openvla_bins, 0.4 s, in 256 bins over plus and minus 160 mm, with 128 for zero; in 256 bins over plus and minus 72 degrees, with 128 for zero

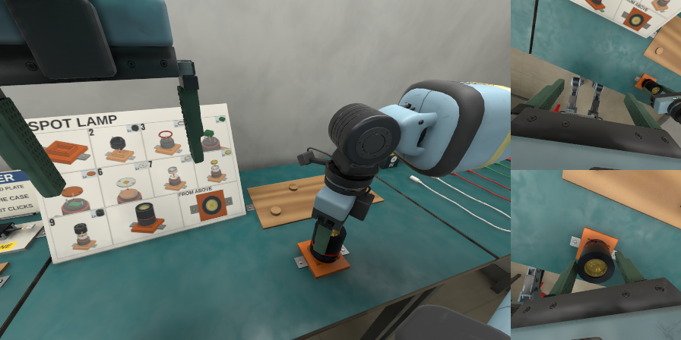R 145 126 371, 0 85 53, 66 -40 64, 68. L -118 -7 180, 0 85 53, 88 -25 40, 110. Base. Camera 378, 0 -85 -53

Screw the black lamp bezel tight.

128 128 128 128 127 128 122 128 128 128 128 128 128 255 128 128 128
